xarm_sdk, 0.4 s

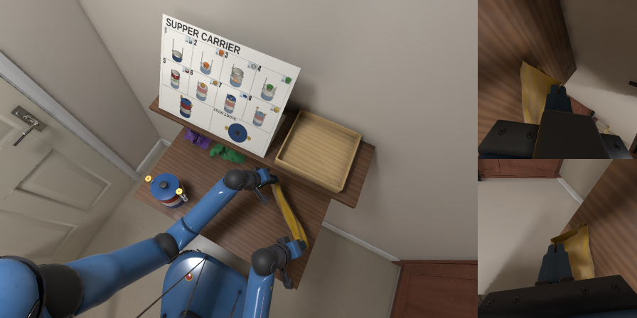R 446 -242 154, 53 -50 -68, -50 47 -73, 2. L 625 -51 154, 53 -50 -68, 50 -47 73, 2. Base. Camera 293 -51 1037, 36 17 -92, 47 -88 2
right.set_servo_cartesian([446.1, -241.7, 154.3, -133.0, -0.3, -133.4])
right.set_gripper_position(22)
left.set_servo_cartesian([625.2, -51.1, 154.3, 133.1, 0.2, 46.7])
left.set_gripper_position(20)
base.move(0.0, 0.0, 0.0)

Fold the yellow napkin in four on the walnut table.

right.set_servo_cartesian([445.9, -242.9, 155.1, -132.0, -0.1, -135.4])
right.set_gripper_position(29)
left.set_servo_cartesian([630.6, -57.4, 154.8, 132.1, 0.1, 44.7])
left.set_gripper_position(27)
base.move(0.1, 0.0, 0.0)
